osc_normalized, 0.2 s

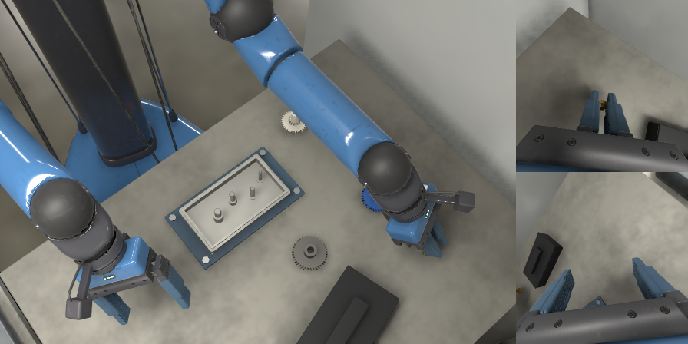R 549 -27 123, 50 21 -84, -23 -91 -36, 94. L 626 434 56, 44 37 -81, 64 -77 0, 14. Base. Camera 762 52 981, -37 16 -91, 40 92 0

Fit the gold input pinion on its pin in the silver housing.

[0.000, 0.000, 0.000, 0.000, 0.000, 0.000, -1.00, -0.162, -0.143, 0.149, -0.001, 0.003, -0.043, 1.00, 0.000, 0.000, 0.000]
